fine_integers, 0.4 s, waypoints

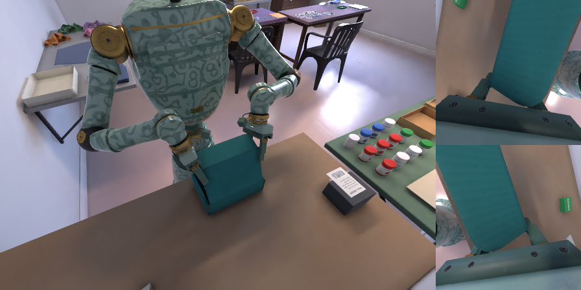R 456 -106 165, 38 27 -88, 92 -11 37, 62. L 452 106 163, 37 -23 -90, -93 -9 -36, 62. Base. Camera 837 -214 723, -63 28 -72, 43 90 -2
45569,-10640,16466,21655,20496,7331,6223,45220,10635,16290,-21549,20575,-6715,6209,0,0,0

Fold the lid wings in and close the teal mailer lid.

42985,-10737,13752,18513,19909,9217,5292,42488,10682,13586,-18406,20040,-8738,5338,3,10,-7
